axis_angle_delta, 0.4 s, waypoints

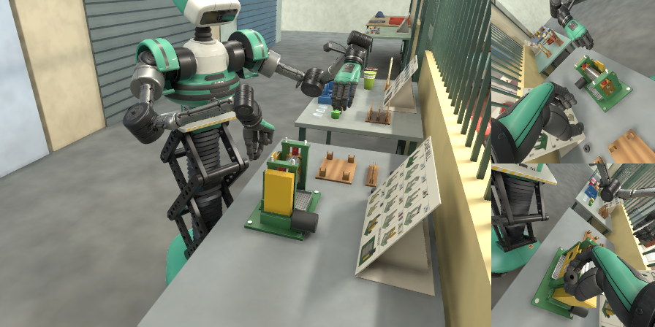R 468 -126 237, 0 -1 -100, -45 89 -1, 21, tips 15 27 124, 24 62 125, 6 64 125, -10 43 56, -22 42 51. L 499 223 329, 0 0 -100, -36 93 0, 40, tips 15 -19 124, 21 -74 126, 4 -74 125, -13 -75 122, -27 -77 110. Base. Camera 1243 -782 706, -70 56 -44, 63 78 -1

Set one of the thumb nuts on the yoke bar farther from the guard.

right position: -4.2 15.8 2.7; rotation: 0.00 0.02 1.00 15.9; gripper: 0.7; thumb: 0.1 1.4 -0.3; index: -0.1 -0.7 -0.2; middle: 0.0 -0.6 -0.2; ring: 0.0 -0.1 0.0; little: 0.0 0.0 0.0
left position: 0.0 0.0 0.0; gripper: 4.0; thumb: 0.0 0.0 0.0; ring: 0.0 0.0 0.0; little: 0.0 0.0 0.0
base: 0.0 0.0 0.0
